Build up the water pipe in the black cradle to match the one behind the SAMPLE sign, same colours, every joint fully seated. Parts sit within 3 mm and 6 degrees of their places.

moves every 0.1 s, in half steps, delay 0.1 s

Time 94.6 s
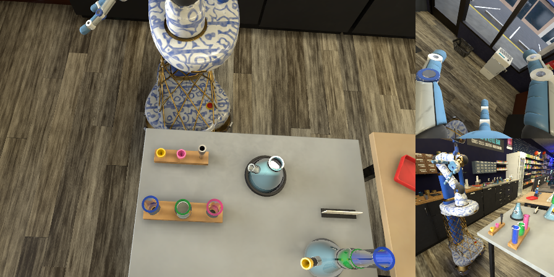C569 R431652396412538472469500595142t500418647i571541647m429541647e469620493

hold
R507508492495502494500t500506500i495497500m505497500
R518520481486504486500t500512500i490494500m510494500
R534534466477508475500t500511500i490494500m510494500
R550548453469512464500t500509499i491495499m509495499
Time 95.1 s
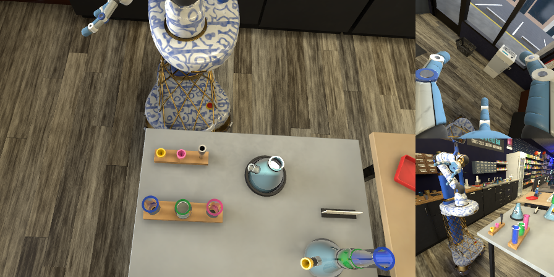C569 R435656392415544471473511596126t500429647i562535647m438535647e470618490

R559558446462516456500t500506500i491495500m509495500
R562564446460520453500t500505500i490495500m510495500
R561564449462524451500t500506500i490494500m510494500
R563564450464528452500t500507500i490494500m510494500
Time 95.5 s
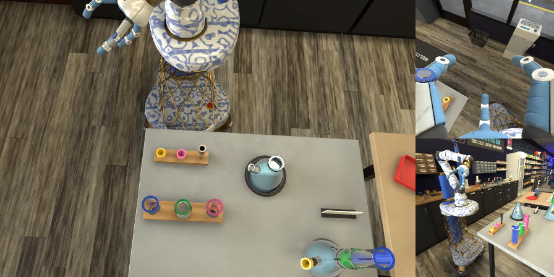C569 R448669381427561468496542590105t500436647i551530647m449530647e474613479

R564562452467530452500t500508500i490494500m510494500
R564560455467532452500t500508500i490494500m510494500
R563558458469534451500t500508500i490494500m510494500
R562558459472536451500t500508500i490494500m510494500
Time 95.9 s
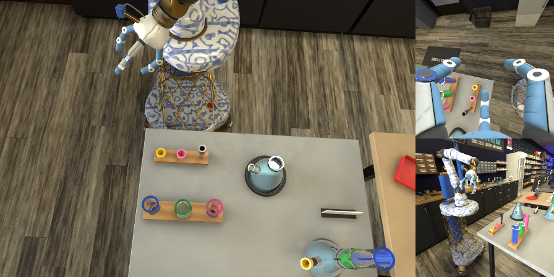C569 R461682372442575468533557575080t500446647i539522647m461523647e480610468

R560556460474538454500t500509500i489494500m511494500
R560554460474540454500t500510500i495497500m505497500
R559552461477542455500t500512500i495497500m505497500
R557550463478542456500t500512500
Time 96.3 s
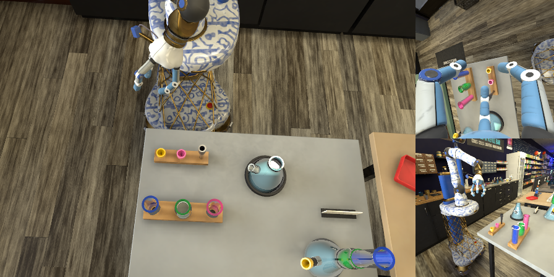C569 R474694364459585468570552549059t500458647i531517647m469518647e486608457

R554548462480544455500t500504499i493496498m507496498
R553546463481546456500t500513496i481489492m519489492
R550546463482548458500t500501500i499500500m501500500
R548544464485548458500t500510498i493496498m507496498
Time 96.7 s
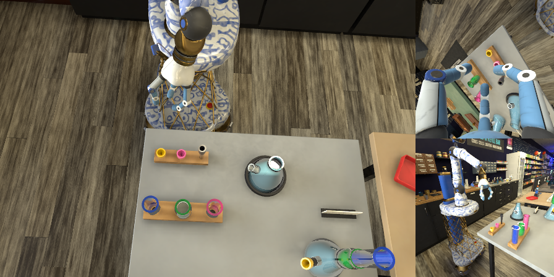C569 R486705356474591468593532515032t500470645i518510643m482510643e492608447

R545542464485548458500t500497502i510506504m490506504
R544540465488550459500t500498501
R541540465489550460500i508505502
R540538463489552460500
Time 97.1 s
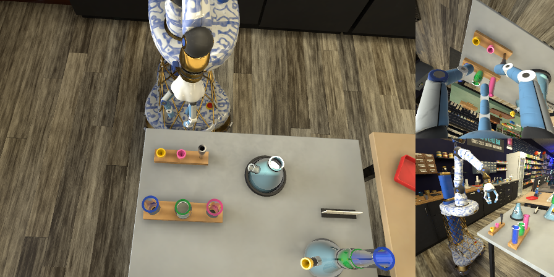C569 R495714349488593467597505478047t500467646i527516646m473516647e498610438

R535536464490552462500m498501500
R534536466490552462500
R531536465493554462500
R527536466493554462500
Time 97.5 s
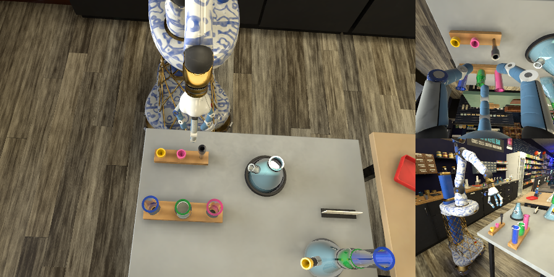C569 R503721341499593463579478443050t500467646i528517647m472517647e502613429

R522538473494544469500
R514538482497528480500
R507530492499514488500
R502514496
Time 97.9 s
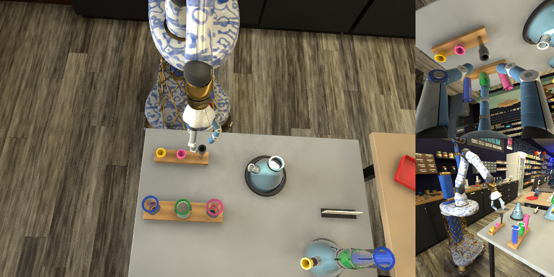C569 R506729337505592461559466427050t500467646i528517647m471517647e503616422

hold
hold
hold
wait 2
R507516499t500503500i497498500m503498500
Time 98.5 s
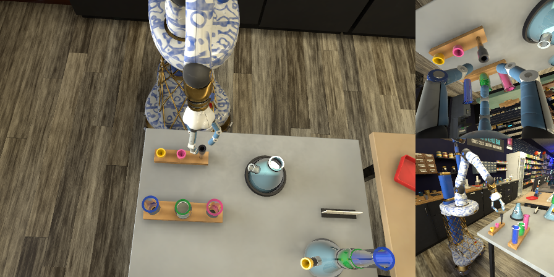C569 R506729337505592460559465427050t500467646i528517647m471517647e503616422

R513534500t500504499i495497498m505497498
R510548500t500514496i482490493m518490493
R503550500t500501500i499499500m501499500
R500546500t500509497i489494496m511494496
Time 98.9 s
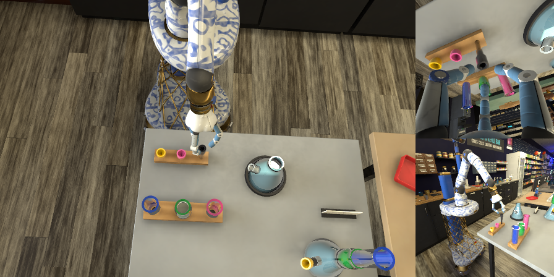C569 R508737337505592461559466427029t500475644i519511643m481511643e503619416

R500538500t500495503i508504504m493504504
R500524500t500496502
Rm492505503
Rm496502501
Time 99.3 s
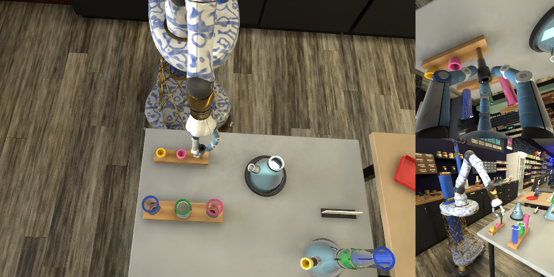C569 R508744336505592461559465427038t500472647i523513646m477513646e502621412

Ri501501500
hold
hold
hold
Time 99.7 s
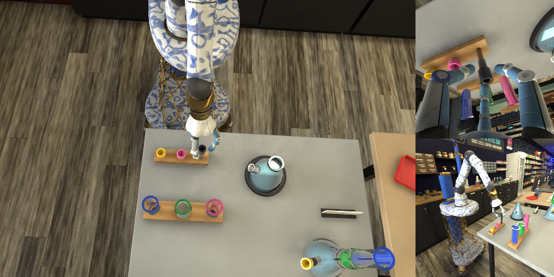C569 R508744337505592461559465427042t500471647i525514647m475514647e502621412

hold
Rt500503500i498499500m502499500
Rt500508500i493496500m507496500
Rt500512500i490494500m511494500
